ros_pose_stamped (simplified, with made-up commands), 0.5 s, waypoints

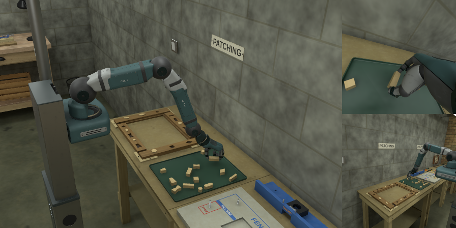R 659 -150 46, 13 19 -97, 83 -55 0, 32, tips 15 14 124, 15 78 125, 7 44 69. Base. Camera -255 -1377 1073, 42 78 -46, 88 -47 0
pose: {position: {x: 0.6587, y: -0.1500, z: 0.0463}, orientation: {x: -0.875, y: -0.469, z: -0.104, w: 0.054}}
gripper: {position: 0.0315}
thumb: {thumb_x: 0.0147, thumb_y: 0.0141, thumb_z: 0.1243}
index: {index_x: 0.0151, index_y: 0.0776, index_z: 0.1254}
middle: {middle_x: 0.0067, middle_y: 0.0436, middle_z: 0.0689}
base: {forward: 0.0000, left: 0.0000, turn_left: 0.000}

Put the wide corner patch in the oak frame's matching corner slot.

pose: {position: {x: 0.6791, y: -0.0838, z: 0.0674}, orientation: {x: -0.840, y: -0.533, z: -0.085, w: 0.055}}
gripper: {position: 0.0168}
thumb: {thumb_x: 0.0155, thumb_y: 0.0180, thumb_z: 0.1237}
index: {index_x: 0.0157, index_y: 0.0738, index_z: 0.1249}
middle: {middle_x: 0.0066, middle_y: 0.0436, middle_z: 0.0694}
base: {forward: 0.0000, left: 0.0000, turn_left: 0.001}
